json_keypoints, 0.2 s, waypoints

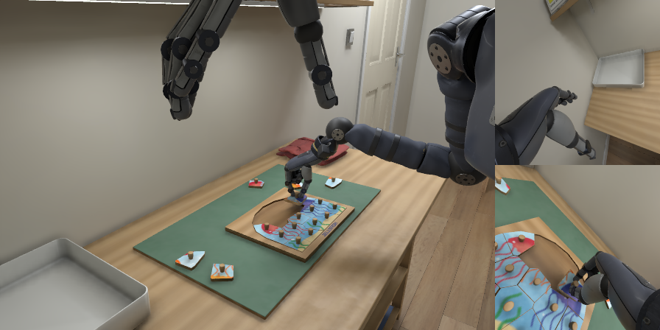R 298 -512 66, 0 0 -100, 87 -50 0, 1, tips 15 35 125, 16 58 126, 7 44 67, -9 41 60, -21 40 54. L 508 138 483, 0 0 -100, -100 0 0, 96, tips 15 12 123, 21 -106 124, 4 -106 125, -13 -107 122, -28 -104 102. Base. Camera 549 435 543, -10 -92 -37, -99 11 -1
{"right": {"points": [298.6, -512.2, 185.7, 289.1, -506.8, 65.8, 307.5, -517.5, 65.7], "thumb": [15.1, 34.9, 124.8], "index": [15.7, 58.2, 126.0], "middle": [6.5, 44.2, 66.9], "ring": [-9.5, 40.9, 59.6], "little": [-21.2, 40.1, 54.1]}, "left": {"points": [507.8, 137.7, 602.7, 449.7, 137.7, 482.7, 565.7, 137.7, 482.6], "thumb": [15.1, 12.0, 123.1], "index": [21.1, -105.7, 124.2], "middle": [4.0, -106.2, 125.3], "ring": [-12.5, -106.9, 121.6], "little": [-28.1, -104.4, 102.2]}, "base": [0.0, 0.0, 0.000]}

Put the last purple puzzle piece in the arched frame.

{"right": {"points": [307.6, -507.7, 176.4, 299.0, -502.6, 56.4, 316.4, -512.5, 56.4], "thumb": [15.9, 42.5, 122.8], "index": [16.7, 50.8, 123.8], "middle": [6.4, 44.0, 67.5], "ring": [-9.6, 41.1, 59.5], "little": [-20.9, 40.1, 54.0]}, "left": {"points": [507.0, 137.6, 603.0, 448.9, 137.6, 483.0, 564.9, 137.7, 482.9]}, "base": [0.1, -0.1, 0.000]}
